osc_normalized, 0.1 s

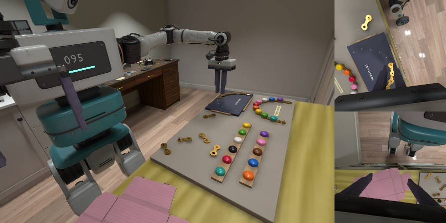R 305 -139 1053, 0 0 -100, 0 100 0, 128. L 265 613 894, 0 0 -100, -100 7 0, 20. Base. Camera 666 -126 1221, -67 58 -47, 69 71 -10

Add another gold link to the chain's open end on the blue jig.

[0.000, 0.000, 0.000, 0.000, 0.000, 0.000, -1.00, 0.043, -0.158, 0.003, 0.001, -0.001, -0.145, 0.68, 0.000, 0.000, 0.000]
